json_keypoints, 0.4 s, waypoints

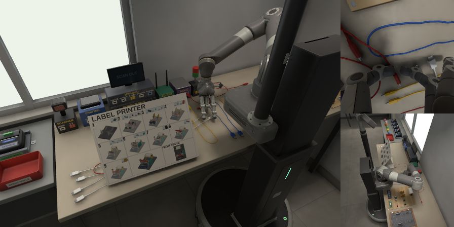R 381 110 7, -14 4 -99, -94 30 14, 11, tips 0 -18 157, 30 119 162, 0 17 160, -30 117 163. Base. Camera -501 703 816, 72 -30 -63, -40 -91 -2
{"arm": {"points": [397.5, 104.3, 125.9, 395.7, 104.9, 4.9, 366.6, 114.3, 9.4], "thumb": [0.0, -17.6, 156.8], "index": [30.3, 118.7, 162.2], "middle": [0.0, 16.6, 159.9], "ring": [-30.3, 117.2, 163.5]}, "base": [0.0, 0.0, 0.000]}

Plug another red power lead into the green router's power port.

{"arm": {"points": [397.8, 104.2, 125.9, 400.9, 103.4, 4.3, 362.9, 115.6, 9.9], "thumb": [0.0, -24.8, 158.6], "index": [30.3, 124.7, 157.4], "middle": [0.0, 18.1, 160.0], "ring": [-30.3, 124.0, 157.8]}, "base": [0.2, 0.0, 0.000]}
